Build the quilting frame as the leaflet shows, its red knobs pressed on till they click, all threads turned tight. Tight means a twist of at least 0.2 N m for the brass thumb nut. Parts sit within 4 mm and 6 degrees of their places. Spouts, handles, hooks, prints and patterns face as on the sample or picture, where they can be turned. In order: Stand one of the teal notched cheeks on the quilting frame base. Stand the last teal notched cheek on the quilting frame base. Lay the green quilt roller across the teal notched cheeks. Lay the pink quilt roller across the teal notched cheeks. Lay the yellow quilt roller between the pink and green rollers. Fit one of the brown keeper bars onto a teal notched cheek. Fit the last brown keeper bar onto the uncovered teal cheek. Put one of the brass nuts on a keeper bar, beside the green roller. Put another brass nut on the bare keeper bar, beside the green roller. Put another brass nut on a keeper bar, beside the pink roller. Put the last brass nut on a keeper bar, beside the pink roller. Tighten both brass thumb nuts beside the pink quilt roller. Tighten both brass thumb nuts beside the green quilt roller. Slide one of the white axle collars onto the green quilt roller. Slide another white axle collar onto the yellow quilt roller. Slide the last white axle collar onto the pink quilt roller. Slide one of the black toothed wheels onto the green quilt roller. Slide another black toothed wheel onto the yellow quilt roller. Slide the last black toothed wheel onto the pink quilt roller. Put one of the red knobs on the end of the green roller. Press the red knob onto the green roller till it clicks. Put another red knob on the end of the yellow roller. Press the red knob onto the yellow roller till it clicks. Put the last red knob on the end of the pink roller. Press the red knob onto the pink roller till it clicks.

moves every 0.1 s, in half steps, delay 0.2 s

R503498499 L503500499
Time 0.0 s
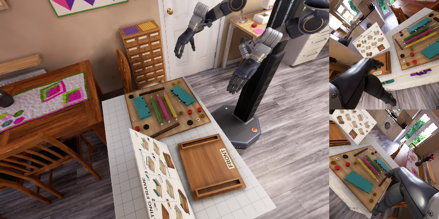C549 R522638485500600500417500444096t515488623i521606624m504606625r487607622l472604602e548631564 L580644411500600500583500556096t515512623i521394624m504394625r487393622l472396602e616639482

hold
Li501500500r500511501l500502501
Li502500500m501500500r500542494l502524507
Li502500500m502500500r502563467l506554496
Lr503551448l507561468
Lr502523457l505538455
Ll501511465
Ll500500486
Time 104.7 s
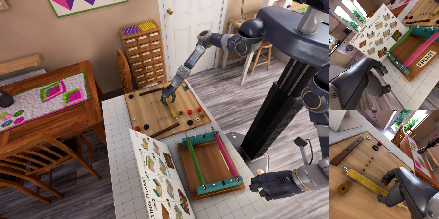C549 R489701440500600500405500469033t515523624i524571625m506571625r490540566l479539560e557634513 L574663294500600500600500499033t515477624i523430625m506430625r490460566l478461560e649669306

R502506501t500501500i500498500m500497500
R502502501t500502499i499497499m500497499
Rt501511498i499492499m500492498r500501498l500501498
Rt502519494i499489497m500490496r500500497l501500497
Rt502521493i499490497m500490496l501500497
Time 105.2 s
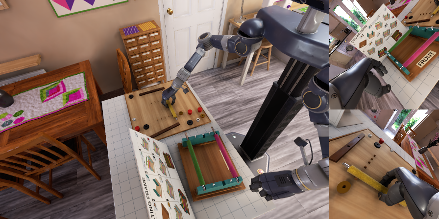C549 R489706440500600500405500469021t515528624i524564625m506564625r490540566l479539560e557637513 L574663294500600500600500499033t515477624i523430625m506430625r490460566l478461560e649669306

Rr500500497l501500497
Rr500500497
Rt502519494r500500497l500500498
R502496501r500500497l500500498
R502488501
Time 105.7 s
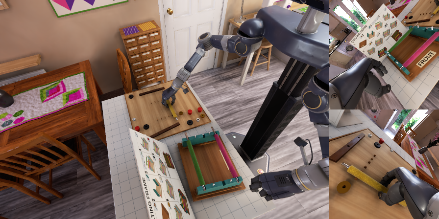C549 R489706440500600500405500469017t515530624i524562625m507562625r490540561l479540555e557637513 L574663294500600500600500499033t515477624i523430625m506430625r490460566l478461560e649669306

R502476501r500501497l500501498
R502462501
R503450497e491468504
R511440482501500498500r500501499l500501499e482462499
R519432464e474466490
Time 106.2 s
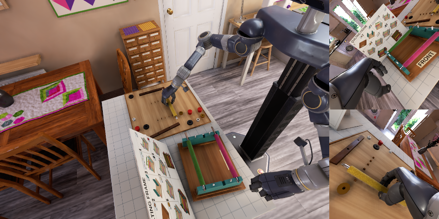C549 R489700440500600500405500469017t515530624i524562625m507562625r490540558l478540552e557633514 L574663294500600500600500499033t515477624i523430625m506430625r490460566l478461560e649669306

R529432444501502496500e462472479
R537436429r500501499l500501499e452474465
R542444420501502496500e443474452
R542452418502504494500e439478443
R543458415502504494500r499501499e438484432
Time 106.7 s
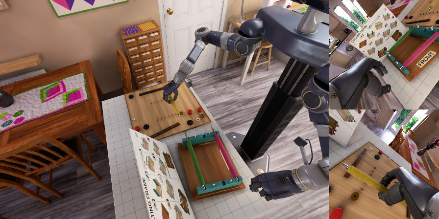C549 R496682426502600501405502470017t515530624i524562625m507562625r490542557l478542551e546625507 L574663294500600500600500499033t515477624i523430625m506430625r490460566l478461560e649669306

R544462413502502494500e439482422
R544468411502502494500e443482417
R544470411501504496500e449488410
R546474411501504496500e456490400
R547480409502504494500e463490398
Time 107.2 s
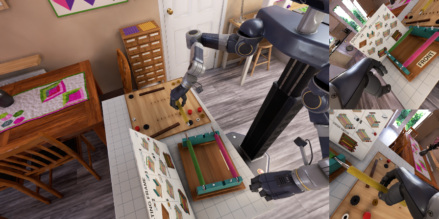C549 R507673404507600502404507473017t515530624i524562625m507562625r490543556l478542551e533621490 L574663294500600500600500499033t515477624i523430625m506430625r490460566l478461560e649669306

R547484409500504494500e472488394
R547486409500502494500e482490397
R545490409502502494500e489494393 Le499498498
R547494409501504496500e498496391
R547498409501504496500e507502394
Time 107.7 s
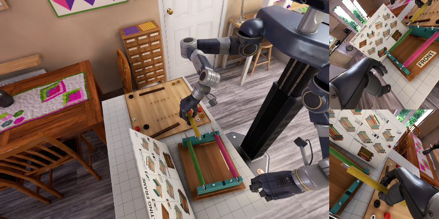C549 R519668379512599503404513476017t515530624i524562625m507562625r490543556l478542551e524618462 L574663294500600500600500499033t515477624i523430625m506430625r490460566l478461560e649669307

R547500409499502496500e515500396 Le499496498
R547510409499502496500e522500402
R546514413500504494500
R542522420
R536534431501502496500
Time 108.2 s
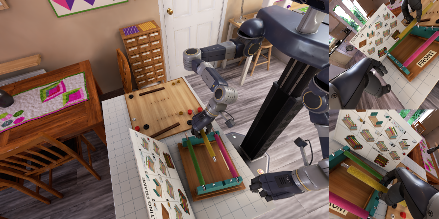C549 R533669350518598504404518480017t515530624i524562625m507562625r490543556l478542551e528618427 L575663294500600500600500499033t515477624i523430625m506430625r490460566l478461560e649669306

R523542455
R512546480e514522479
R503538497e506516493
R501526502e502512499
R501512504e499504502
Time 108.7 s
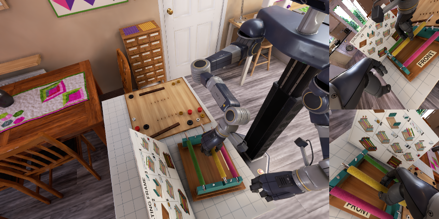C549 R540680337520598505404521481017t515530624i524562625m507562625r490543556l478542551e534623416 L575663294500600500600500499033t515477624i523430625m506430625r490460566l478461560e649669306

hold
hold
R501498502
hold
hold
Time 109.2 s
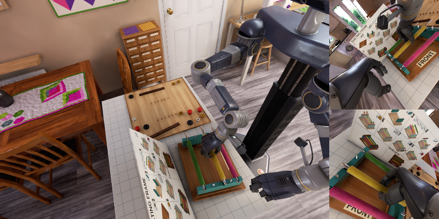C549 R540682337520598504404521481017t515530624i524562625m507562625r490543556l478542551e534624416 L575663294500600500600500499033t515477624i523430625m506430625r490460566l478461560e649669306

hold
R503498505
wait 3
R499504502498502499500
R499510502
R501514502
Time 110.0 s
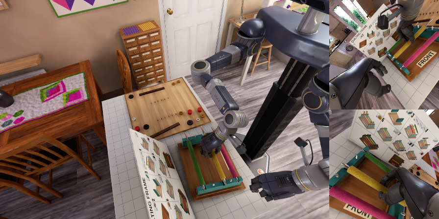C549 R540683337520598503404521482017t515530624i524562625m507562625r490543556l478542551e534624416 L575663294500600500600500499033t515477624i523430625m506430625r490460566l478461560e649669306

R501516502
R501518502
R501518502
R501512502
Rt503520493
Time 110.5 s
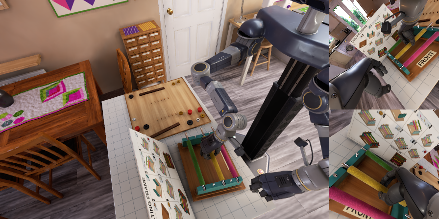C549 R540687337521598503404521482017t515530624i524562625m507562625r490543556l478542551e534626416 L575663294500600500600500499033t515477624i523430625m506430625r490460566l478461560e649669306

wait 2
R501498502t501510497i499495498m499495498
Rt499500500i500499500m500499500
Rt500498500i500502500m500501500
Rt500498500i500503500m500503500
Rt500498500i500503500m500503500
hold
Rt500499500i500502500m500503500r500499502l500499501
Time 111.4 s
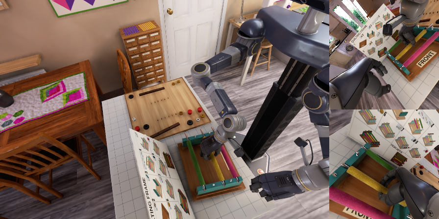C549 R540688337520598503404521482022t515527624i524564625m507564625r490543556l478542551e534627416 L575663294500600500600500499033t515477624i523430625m506430625r490460566l478461560e649669306

Ri500502500r500498506l501497503
Rr500499504l500498504
Rr500499503l501499506
Rr500499505
Rl501499504
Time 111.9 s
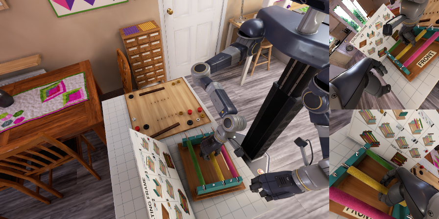C549 R540688337520598503404521482026t515527624i524567625m507568625r490541560l478540555e534627416 L575663294500600500600500499033t515477624i523430625m506430625r490460566l478461560e649669306

Rr500500504
R501492502
R501482502l500500501
R501468502t500498500i500502500m499501500
R497454503500502500500
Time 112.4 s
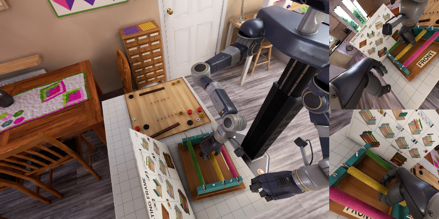C549 R540687337520598503404521482026t515526624i524567625m507568625r490540566l478539559e534627416 L575663294500600500600500499033t515477624i523430625m506430625r490460566l478461560e649669306

R481444509500508500500e494466500
R456442516501516502500
R433448524503526505500
R419456535503532505500
R415466544503536505500
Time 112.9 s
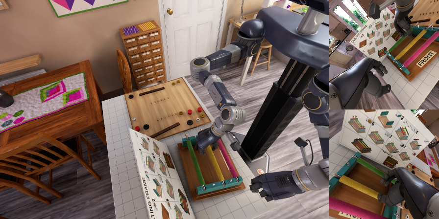C549 R531673340519598502402519494030t515524624i524569625m506569625r490540566l478539560e532619418 L575663294500600500600500500033t515477624i523430625m506430625r490460566l478461560e649669306

R417474549502536507500
R423484551502536507500e490484520
R428490554505536505500
R434496558505536505500
R437502561502536507500
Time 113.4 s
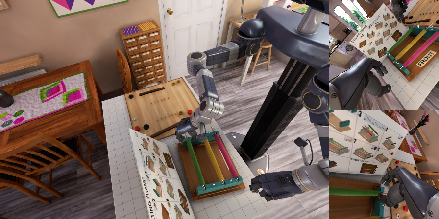C549 R508667352514599499405514528030t515524624i524569625m506569625r490540566l478539560e529615424 L575663294500600500600500499033t515477624i523430625m506430625r490460566l478461560e649669306

R441506562502536507500
R446510564502538507500e493502519
R455516564504538507500e494502519
R460520566505536505500
R466528567503536505500
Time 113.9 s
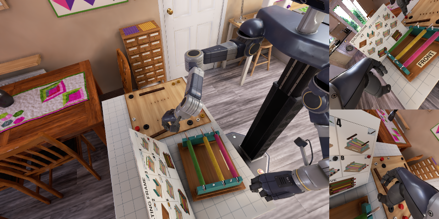C549 R492670369507600498420507560030t515524624i524569625m506569625r490540566l478539560e527616430 L574663294500600500600500499033t515477624i523430625m506430625r490460566l478461560e649669306

R472536569502536507500
R481548567504536507500
R491560566505536505500
R499566556503530505500e501534519
R504568538501520502500e503530511
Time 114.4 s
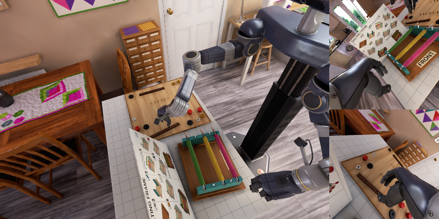C549 R485681387502600499445501584030t515524624i524569625m506569625r490540566l478539560e526624437 L574663294500600500600500499033t515477624i523430625m506430625r490460566l478461560e649669306

R506558523499510502500
R505540510
R503520503
R501506502
hold
